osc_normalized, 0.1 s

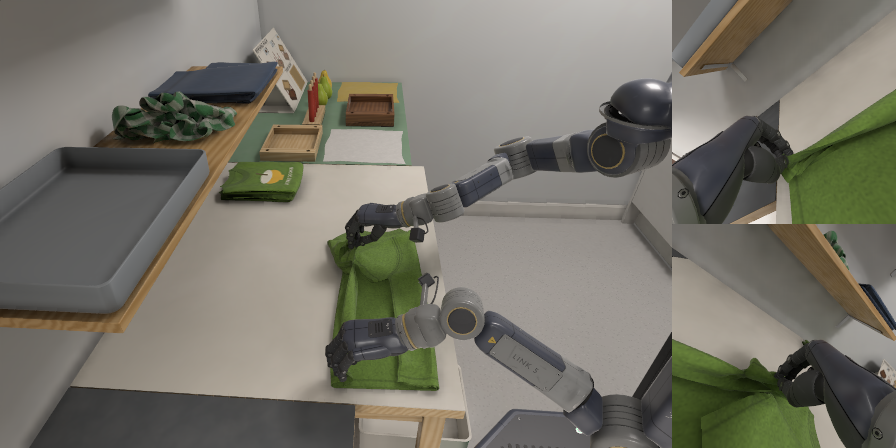R 586 -250 857, 41 -9 -91, 88 -20 42, 0, tips 15 50 120, 23 55 126, 5 56 126, -12 48 121, -27 50 109. L 589 81 843, 39 2 -92, -92 -5 -39, 0, tips 11 -49 121, 22 -55 125, 5 -60 126, -12 -51 122, -27 -54 109. Base. Camera 545 588 1505, 9 -81 -57, -100 -9 -2

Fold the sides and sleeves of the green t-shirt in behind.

[-0.035, -0.002, -0.007, -0.003, -0.014, -0.036, 1.00, 0.000, 0.000, 0.000, 0.000, 0.000, 0.000, 0.000, 0.000, 0.000, 0.000, 0.000, 0.000, 0.000, 0.000, 0.000, -0.006, 0.000, -0.005, -0.004, -0.013, 0.001, 1.00, 0.000, 0.000, 0.000, 0.000, 0.000, 0.000, 0.000, 0.000, 0.000, 0.000, 0.000, 0.000, 0.000, 0.000, 0.000, 0.000, 0.000, 0.000]
